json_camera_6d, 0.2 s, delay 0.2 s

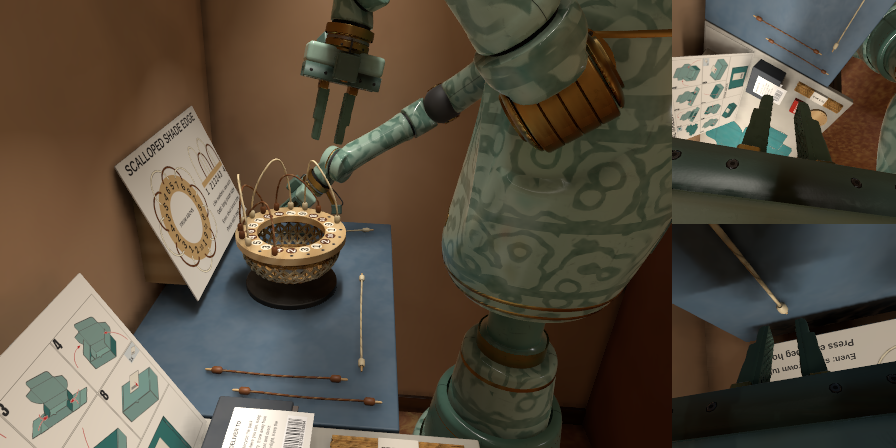R -149 -19 1335, -73 60 32, -3 43 -90, 24. L -12 -134 779, -22 95 22, 96 17 21, 24. Base. Camera 651, 3 -89 -46
{"right": {"position": [-0.149, -0.019, 1.335], "rotation": [0.680, 0.670, 0.298, -0.034, 0.435, -0.900], "gripper": 0.024}, "left": {"position": [-0.012, -0.134, 0.779], "rotation": [-0.164, -0.253, 0.954, 0.962, 0.171, 0.211], "gripper": 0.024}, "base": [0.000, 0.000, 0.000]}

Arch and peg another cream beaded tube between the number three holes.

{"right": {"position": [-0.151, -0.011, 1.338], "rotation": [0.681, 0.666, 0.303, -0.030, 0.439, -0.898], "gripper": 0.024}, "left": {"position": [-0.011, -0.134, 0.779], "rotation": [-0.164, -0.253, 0.954, 0.962, 0.171, 0.211], "gripper": 0.024}, "base": [0.000, 0.000, 0.000]}
